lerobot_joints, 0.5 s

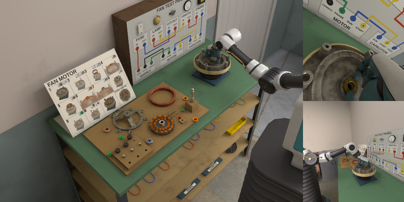R joints 45 26 64 15 -73 8, 621 -475 90, -2 2 -100, 94 -33 -2, 16, tips 19 25 108, 18 66 108, 6 45 63, -10 43 55, -22 42 51. Torso joints 344. Base. Camera -1 855 1098, 47 -58 -67, -80 -60 -4
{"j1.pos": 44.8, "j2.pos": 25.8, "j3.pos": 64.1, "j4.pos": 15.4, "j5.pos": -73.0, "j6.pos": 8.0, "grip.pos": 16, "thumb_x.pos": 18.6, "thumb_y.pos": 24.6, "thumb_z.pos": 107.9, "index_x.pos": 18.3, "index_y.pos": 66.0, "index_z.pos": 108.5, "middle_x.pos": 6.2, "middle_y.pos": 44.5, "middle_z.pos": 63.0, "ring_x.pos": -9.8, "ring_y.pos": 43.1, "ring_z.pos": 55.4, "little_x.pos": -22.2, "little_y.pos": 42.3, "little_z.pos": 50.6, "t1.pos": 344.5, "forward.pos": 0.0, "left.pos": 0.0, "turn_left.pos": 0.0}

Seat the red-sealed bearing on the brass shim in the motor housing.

{"j1.pos": 44.6, "j2.pos": 25.9, "j3.pos": 64.3, "j4.pos": 15.5, "j5.pos": -73.0, "j6.pos": 8.0, "grip.pos": 26, "thumb_x.pos": 17.2, "thumb_y.pos": 19.8, "thumb_z.pos": 106.8, "index_x.pos": 17.6, "index_y.pos": 74.1, "index_z.pos": 108.5, "middle_x.pos": 6.2, "middle_y.pos": 43.8, "middle_z.pos": 69.8, "ring_x.pos": -9.8, "ring_y.pos": 41.5, "ring_z.pos": 60.6, "little_x.pos": -21.2, "little_y.pos": 39.7, "little_z.pos": 55.2, "t1.pos": 344.5, "forward.pos": -0.1, "left.pos": 0.1, "turn_left.pos": 0.0}
